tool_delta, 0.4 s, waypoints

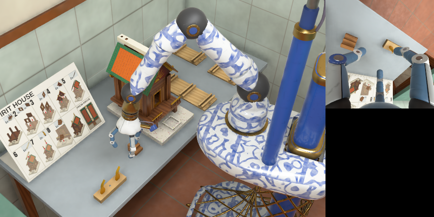R -134 1268 1053, -11 98 -13, -64 -17 -75, 73, tips 0 -44 147, 39 23 147, -39 23 147. Base. Camera 1408, 0 71 70, 100 0 0

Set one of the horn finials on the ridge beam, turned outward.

R502515497500500500483t500511500i490494500m510494500
